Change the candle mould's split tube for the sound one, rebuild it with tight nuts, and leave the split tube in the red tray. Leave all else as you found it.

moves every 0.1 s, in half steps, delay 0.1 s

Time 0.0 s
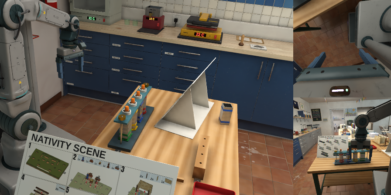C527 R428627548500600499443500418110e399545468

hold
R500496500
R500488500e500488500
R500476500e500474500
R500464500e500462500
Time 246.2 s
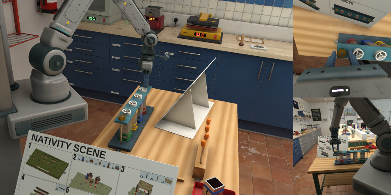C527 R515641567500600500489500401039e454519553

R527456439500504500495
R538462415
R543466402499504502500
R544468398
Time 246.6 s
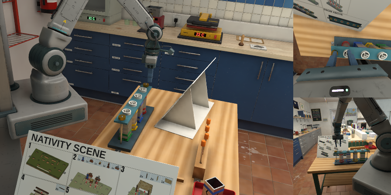C527 R521630553500600500487500401034e454515543

R544470398500504500500
R544470400500504500500
R544470400500504500500
R544472400500504500500e526508474
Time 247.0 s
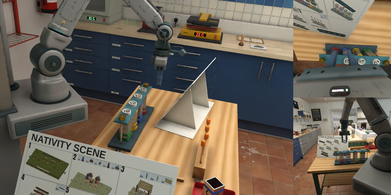C527 R530624534500600500484500401034e458515537

R544478398498506499500
R544484398
R545492394500504500500
R545502394501504498500
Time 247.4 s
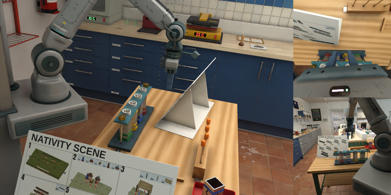C527 R539619513500600500481500402034e464517531

R545514396500504500500
R544522400498504499500
R546528401498506499500
R544530400
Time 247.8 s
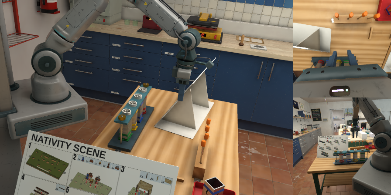C527 R548622490500600500478500402034e476524522

R544532400501504498500
R544530400501504498500
R544530400500504500500
R543530402498504499500
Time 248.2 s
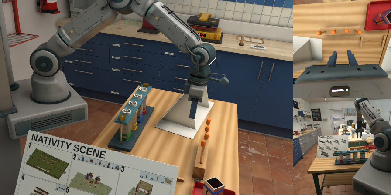C527 R558628469500600500475500403034e488535510

R537526417499504498500
R525518438
R514510464
R506504485
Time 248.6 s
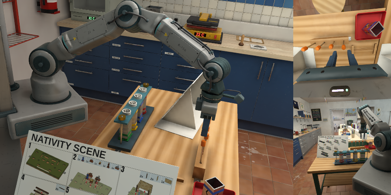C527 R565634452500600500473500404034e495548498

hold
hold
hold
R500500500
hold
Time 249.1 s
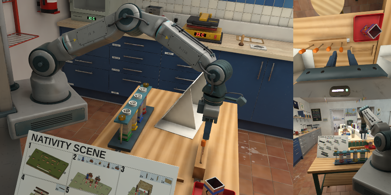C527 R566634450500600500473500404034e496549496

hold
R496522505
R493542511
R494552509e514518510
R499544504e513520506
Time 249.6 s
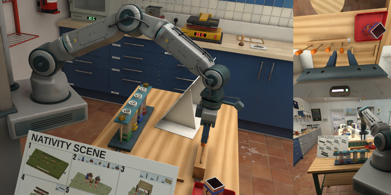C527 R565641451500600500473500404034e497551498

R500526500500502500500
R500508500
R500500500500500500500
hold
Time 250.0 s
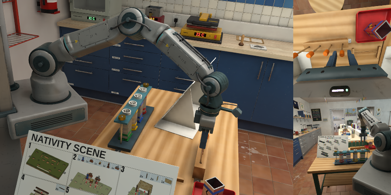C527 R565645451500600500472500404034e498553498

R500500500
R498498499500500500476
hold
hold
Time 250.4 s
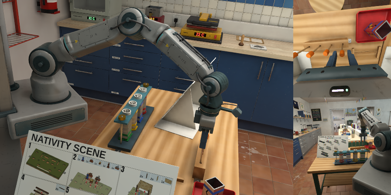C527 R565645451500600500472500404034e498553498

hold
hold
hold
hold
hold
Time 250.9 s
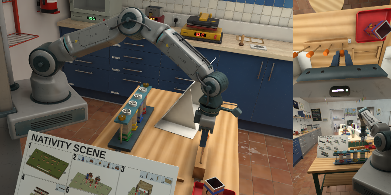C527 R565645451500600500472500404015e498553498

hold
hold
R502500501500500500490
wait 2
R499500502
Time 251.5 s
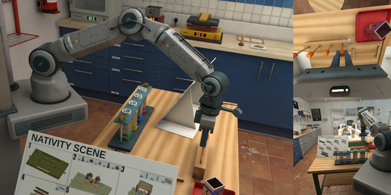C527 R565645451500600499472499404014e498553498

hold
hold
hold
R500482500
R500464500
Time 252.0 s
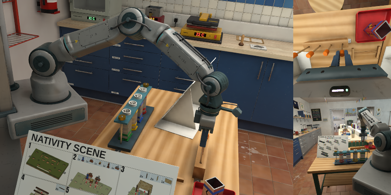C527 R565645451500600499472499404014e498553498

R500440500
R498428501
R493428504
R484440512
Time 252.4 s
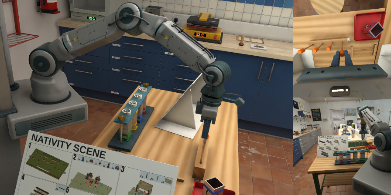C527 R565634451500600499472500404014e495548498

R462450527
R436456543
R421462555
R416466558
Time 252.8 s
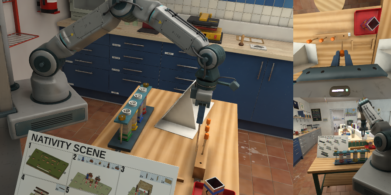C527 R558622456501600500472500404014e488536504

R416470558
R414468557
R413468559
R413468559
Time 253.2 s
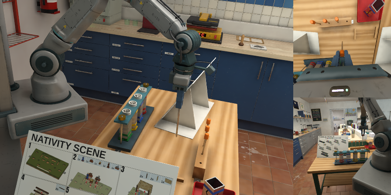C527 R537615470501600499472500404014e467517514

R416470558
R416470558
R416470558
R414470557
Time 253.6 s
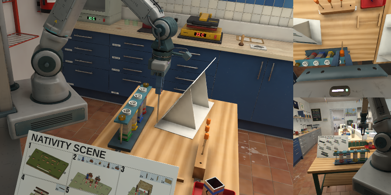C527 R522609481501600499472500404014e452509517

R418476556
R426484552
R444492539
R464496525
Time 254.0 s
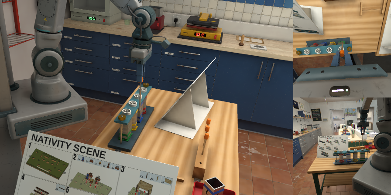C527 R504604493501600499472500404014e430502513

R484498512
hold
R500500500
hold
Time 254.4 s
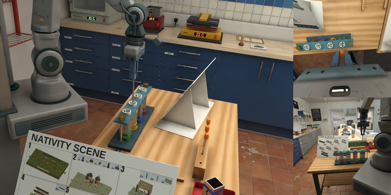C527 R499604497500600499472500404014e424502511

hold
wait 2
R484502506503500503500
R468508510505500505500
R471516509503500505500
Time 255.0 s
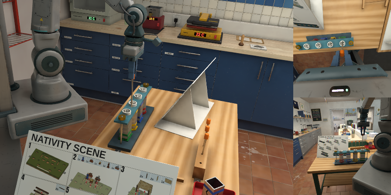C527 R497604497499600501472501404014e423501511

R484524506
R497530503501500502500
R500532500
R501534498
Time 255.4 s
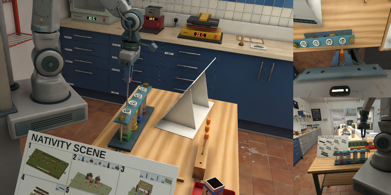C527 R494610498497600502472501404014e425502512

R500540500
R500556500
R500574500
R500584500
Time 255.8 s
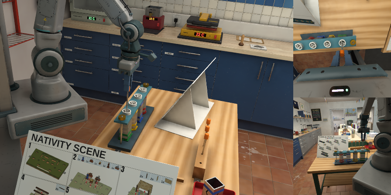C527 R494620498496600502472501404014e431502514

R500580500
R500564500
R500546500e543516516
R500534500
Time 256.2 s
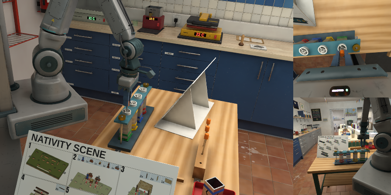C527 R494636498496600502472501404014e448507519

R500530500
R500518500
hold
hold
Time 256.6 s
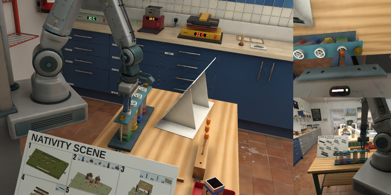C527 R494641498496600502472501404014e452509520

hold
R501500498500500500520
hold
R500500500
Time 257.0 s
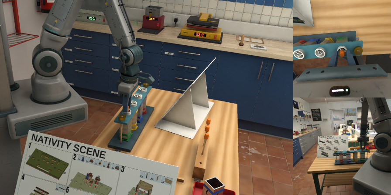C527 R494640498497600502472501404034e452509520

hold
R500496500
R500478500
R504460499
R524460490
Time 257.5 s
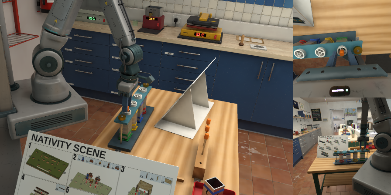C527 R494639498497600502472501404034e450508520

R548470478
R576486465498500499500
R595496455499500498500
R602502453
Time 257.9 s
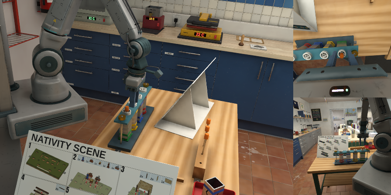C527 R506632493497600502472501404034e456511520

R604504452
R602504451499500498500
R602504451
R602502451499500498500
